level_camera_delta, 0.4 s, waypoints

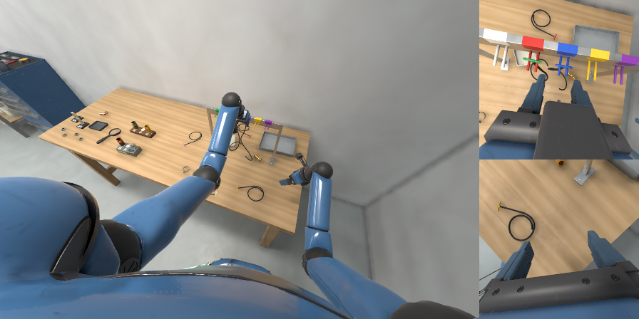R 258 714 437, -29 87 39, 83 2 55, 94. L 15 548 679, 21 85 49, 93 -1 -37, 47. Base. Head 12 52. Camera 877, 0 79 62, 100 0 0

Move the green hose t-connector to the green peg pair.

R500500500 L456497514500503502500 B500500500
